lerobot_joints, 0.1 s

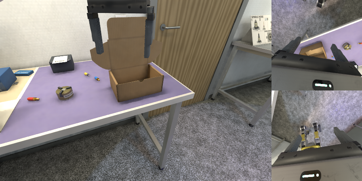R joints 127 45 -84 100 -56 115 -116, 354 -194 272, 0 0 -100, 0 -100 0, 110. L joints 126 35 -88 92 -58 111 -112, 390 148 263, 0 0 -100, -9 100 0, 104. Torso joints 306. Base. Head 18 34. Camera 124 28 347, 78 26 -56, 31 -95 0
{"right_j1.pos": 127.1, "right_j2.pos": 44.8, "right_j3.pos": -83.9, "right_j4.pos": 99.8, "right_j5.pos": -55.8, "right_j6.pos": 115.2, "right_j7.pos": -115.6, "right_grip.pos": 100, "left_j1.pos": 126.2, "left_j2.pos": 35.2, "left_j3.pos": -88.0, "left_j4.pos": 92.0, "left_j5.pos": -58.1, "left_j6.pos": 110.6, "left_j7.pos": -111.5, "left_grip.pos": 95, "t1.pos": 305.9, "forward.pos": 0.0, "left.pos": 0.0, "turn_left.pos": 0.0, "pan.pos": 18.3, "tilt.pos": 34.3}

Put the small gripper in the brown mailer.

{"right_j1.pos": 127.2, "right_j2.pos": 44.7, "right_j3.pos": -83.9, "right_j4.pos": 99.7, "right_j5.pos": -55.7, "right_j6.pos": 115.3, "right_j7.pos": -115.6, "right_grip.pos": 100, "left_j1.pos": 131.1, "left_j2.pos": 42.0, "left_j3.pos": -99.1, "left_j4.pos": 95.1, "left_j5.pos": -57.8, "left_j6.pos": 105.7, "left_j7.pos": -111.2, "left_grip.pos": 95, "t1.pos": 305.2, "forward.pos": -0.1, "left.pos": 0.0, "turn_left.pos": 0.0, "pan.pos": 18.2, "tilt.pos": 34.4}
